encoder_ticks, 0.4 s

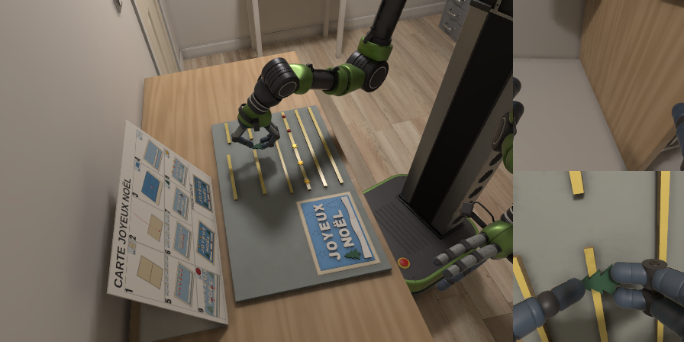R joints -7 12 106 -19 -80 -155, 587 -193 51, 3 -2 -100, -93 36 -3, 20, tips 0 -19 129, 12 18 130, -12 19 131. L joints 35 -10 134 18 -99 -31, 492 370 144, 94 -5 -34, -34 2 -94, 126, tips 0 75 145, 12 -74 147, -12 -74 147. Torso joints 611. Base. Camera 869 469 776, -25 -61 -76, -88 47 -9
1964,2187,3252,1834,1133,283,20,0,-19,129,12,18,130,-12,19,131,2448,1930,3576,2256,921,1693,126,0,75,145,12,-74,147,-12,-74,147,611,0,0,2048

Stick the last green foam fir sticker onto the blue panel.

1810,2179,3262,1753,1081,407,17,0,-17,128,12,17,130,-12,16,130,2449,1931,3575,2256,921,1693,126,0,75,145,12,-74,147,-12,-74,147,611,0,0,2048
